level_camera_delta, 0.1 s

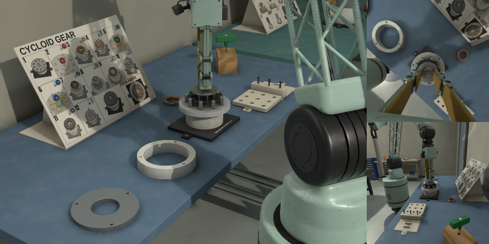R 52 504 1321, 0 100 0, -7 0 100, 39. Base. Camera 653, -1 44 90, 100 2 0

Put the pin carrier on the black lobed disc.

R500509500500500500462 B500500500
